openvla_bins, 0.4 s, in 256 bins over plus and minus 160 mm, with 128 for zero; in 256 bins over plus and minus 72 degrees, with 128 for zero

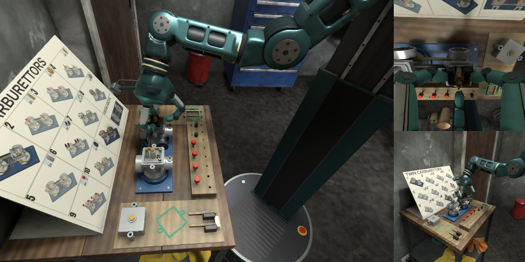R -107 -27 609, -2 68 74, 41 -66 62, 42, tips 0 -32 137, 26 15 136, -23 13 135. Base. Camera 520, 8 -69 -72

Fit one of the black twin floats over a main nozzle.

128 128 128 128 128 128 65 128 128 128 128 129 129 128 128 128 128 128 128
